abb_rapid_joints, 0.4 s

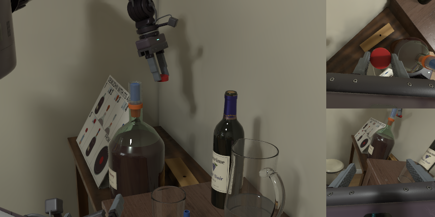R joints 5 51 -30 76 -70 53 145, 364 -184 207, 7 100 -7, 91 -3 41, 110. L joints 114 78 -114 112 -69 1 -80, 481 342 362, 29 -13 -95, -40 -92 0, 44. Torso joints 819. Base. Camera 538 -971 697, -4 95 -32, 100 4 0
T_ROB_R: MoveAbsJ [5.3,50.5,-29.8,75.9,-70.0,52.6,145.2], vmax, fine, tool0;
T_ROB_R: g_MoveTo 110.0;
T_ROB_L: MoveAbsJ [113.5,78.4,-113.9,112.4,-69.2,0.7,-79.9], vmax, fine, tool0;
T_ROB_L: g_MoveTo 44.3;
Set_torso [819.1];
Set_base [0.0,0.0,0.0];

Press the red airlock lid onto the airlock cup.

T_ROB_L: MoveAbsJ [118.4,77.8,-106.8,127.2,-78.7,3.6,-63.8], vmax, fine, tool0;
T_ROB_L: g_MoveTo 34.5;
Set_base [-0.1,0.0,0.0];
